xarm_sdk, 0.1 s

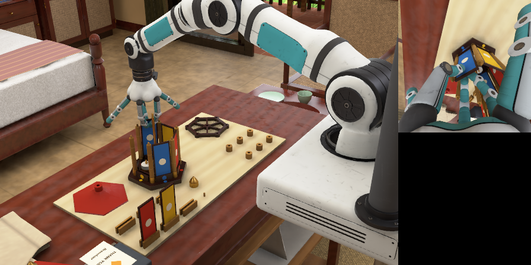R 746 -100 169, 0 0 -100, -86 50 0, 8, tips 0 -12 147, 113 -36 129, 8 10 147, -7 8 147, -113 -37 129. Base. Camera -240 844 875, 56 -68 -49, -78 -62 -4
arm.set_servo_cartesian([746.0, -100.1, 168.6, -179.9, -0.1, -120.2])
arm.set_gripper_position(41)
arm.move_thumb(0.0, -12.4, 146.6)
arm.move_index(112.7, -36.4, 129.0)
arm.move_middle(7.6, 10.0, 147.2)
arm.move_ring(-6.5, 8.4, 147.1)
arm.move_little(-112.5, -36.9, 129.3)
base.move(0.0, 0.0, 0.0)

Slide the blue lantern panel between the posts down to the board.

arm.set_gripper_position(0)
arm.move_thumb(0.0, -7.4, 146.6)
arm.move_index(113.4, -36.9, 128.5)
arm.move_middle(3.6, 5.0, 146.2)
arm.move_ring(-2.5, 3.4, 149.1)
arm.move_little(-112.1, -36.3, 129.6)
